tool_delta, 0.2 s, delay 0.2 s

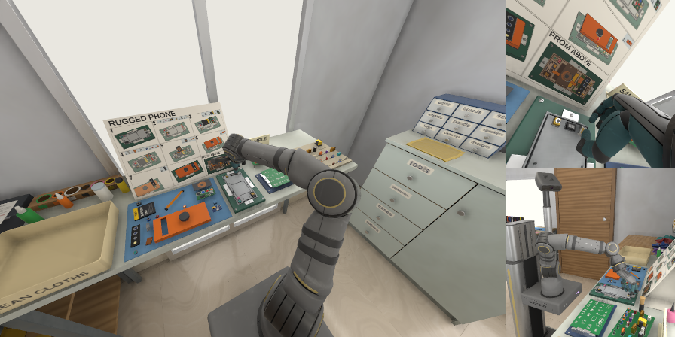R -71 468 561, 1 100 0, -3 0 100, 7, tips 15 25 91, 15 54 91, 5 36 63. Base. Camera 1352, 0 63 78, 100 0 0

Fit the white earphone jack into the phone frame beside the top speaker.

R499500505500500501501t501500500i500500500m500500499 B500500500
